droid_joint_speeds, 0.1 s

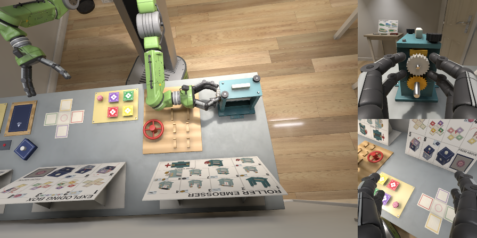R joints -2 -23 64 83 63 -99 81, 566 -45 266, 55 56 -62, 74 -67 5, 126, tips 18 -74 147, 18 74 147, -18 74 147, -18 -74 147. L joints 20 0 38 32 55 111 -15, 371 570 119, -36 93 -1, 93 36 0, 40, tips 19 28 147, 18 -28 147, -18 -28 146, -18 28 146. Torso joints 755. Base. Camera 762 632 918, -29 -21 -94, -31 94 -12

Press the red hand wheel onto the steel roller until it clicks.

[0.00, 0.00, 0.00, 0.00, 0.00, 0.00, 0.00, 0.00, 0.000, 0.000, 0.000, 0.000, 0.000, 0.000, 0.000, 0.000, 0.000, 0.000, 0.000, 0.000, -0.12, 0.00, 0.01, -0.01, -0.04, 0.15, -0.07, 0.66, 0.000, 0.030, 0.000, 0.000, -0.026, 0.000, 0.000, -0.027, 0.000, 0.000, 0.030, 0.000, 0.000, 0.000, 0.000, 0.00]
